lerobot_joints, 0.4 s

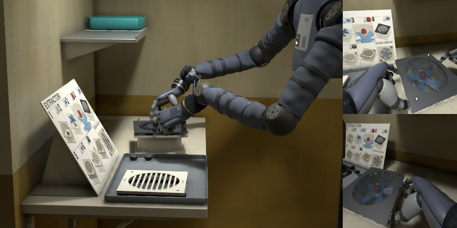R joints 14 57 -29 90 86 -35 11, 536 -311 85, 1 58 -82, 100 -1 1, 55, tips 15 0 125, 15 96 125, 6 44 74, -10 40 66, -21 39 60. L joints 34 11 -59 89 14 -53 76, 539 -108 87, 1 -56 -83, -100 -1 0, 54, tips 11 0 124, 14 -95 125, 6 -44 72, -10 -40 65, -22 -39 58. Torso joints 779. Camera 710 1783 563, -9 -97 -21, -100 9 1
{"right_j1.pos": 14.0, "right_j2.pos": 57.2, "right_j3.pos": -28.9, "right_j4.pos": 89.8, "right_j5.pos": 86.4, "right_j6.pos": -35.3, "right_j7.pos": 11.2, "right_grip.pos": 57, "right_thumb_x.pos": 15.0, "right_thumb_y.pos": -0.1, "right_thumb_z.pos": 124.5, "right_index_x.pos": 15.1, "right_index_y.pos": 95.5, "right_index_z.pos": 125.2, "right_middle_x.pos": 6.0, "right_middle_y.pos": 43.7, "right_middle_z.pos": 74.4, "right_ring_x.pos": -9.8, "right_ring_y.pos": 40.1, "right_ring_z.pos": 66.4, "right_little_x.pos": -20.9, "right_little_y.pos": 39.1, "right_little_z.pos": 59.9, "left_j1.pos": 33.9, "left_j2.pos": 10.8, "left_j3.pos": -59.4, "left_j4.pos": 89.2, "left_j5.pos": 13.7, "left_j6.pos": -53.2, "left_j7.pos": 75.9, "left_grip.pos": 57, "left_thumb_x.pos": 11.4, "left_thumb_y.pos": 0.2, "left_thumb_z.pos": 123.7, "left_index_x.pos": 13.7, "left_index_y.pos": -94.8, "left_index_z.pos": 124.6, "left_middle_x.pos": 6.2, "left_middle_y.pos": -43.6, "left_middle_z.pos": 72.4, "left_ring_x.pos": -10.4, "left_ring_y.pos": -40.0, "left_ring_z.pos": 64.9, "left_little_x.pos": -21.6, "left_little_y.pos": -38.8, "left_little_z.pos": 58.4, "t1.pos": 779.2}

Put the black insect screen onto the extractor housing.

{"right_j1.pos": 14.0, "right_j2.pos": 56.3, "right_j3.pos": -29.2, "right_j4.pos": 89.2, "right_j5.pos": 86.2, "right_j6.pos": -34.9, "right_j7.pos": 10.9, "right_grip.pos": 55, "right_thumb_x.pos": 21.2, "right_thumb_y.pos": 0.6, "right_thumb_z.pos": 124.5, "right_index_x.pos": 16.1, "right_index_y.pos": 93.5, "right_index_z.pos": 125.1, "right_middle_x.pos": 6.0, "right_middle_y.pos": 43.7, "right_middle_z.pos": 74.5, "right_ring_x.pos": -9.9, "right_ring_y.pos": 40.1, "right_ring_z.pos": 66.4, "right_little_x.pos": -20.6, "right_little_y.pos": 39.2, "right_little_z.pos": 60.0, "left_j1.pos": 33.4, "left_j2.pos": 10.3, "left_j3.pos": -59.6, "left_j4.pos": 88.1, "left_j5.pos": 13.1, "left_j6.pos": -52.0, "left_j7.pos": 75.9, "left_grip.pos": 56, "left_thumb_x.pos": 15.1, "left_thumb_y.pos": 0.5, "left_thumb_z.pos": 124.5, "left_index_x.pos": 16.3, "left_index_y.pos": -92.6, "left_index_z.pos": 125.4, "left_middle_x.pos": 6.2, "left_middle_y.pos": -43.5, "left_middle_z.pos": 72.3, "left_ring_x.pos": -10.2, "left_ring_y.pos": -40.2, "left_ring_z.pos": 65.1, "left_little_x.pos": -21.2, "left_little_y.pos": -38.8, "left_little_z.pos": 58.3, "t1.pos": 779.1}
